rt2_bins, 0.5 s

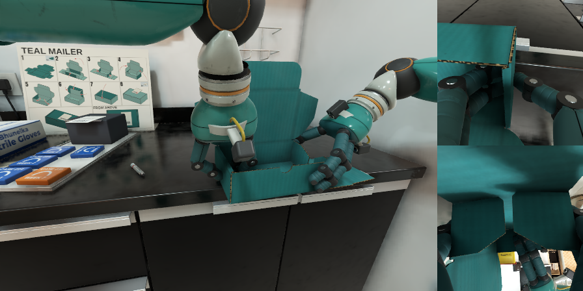R 508 -182 27, -7 74 -67, -100 -9 0, 111, tips 0 -63 146, 12 65 147, -12 66 147. L 474 -31 27, 35 -4 -94, -12 99 -9, 0, tips 0 10 142, 12 -8 143, -12 -8 143. Base. Head -3 20. Camera 200 -5 181, 94 -5 -34, -6 -100 0

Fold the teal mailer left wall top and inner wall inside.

0 128 128 128 128 128 128 59 128 128 128 128 128 128 128 128 128 127 132 131 128 128 128 255 128 127 127 128 130 127 128 131 126 128 128 128 128 128
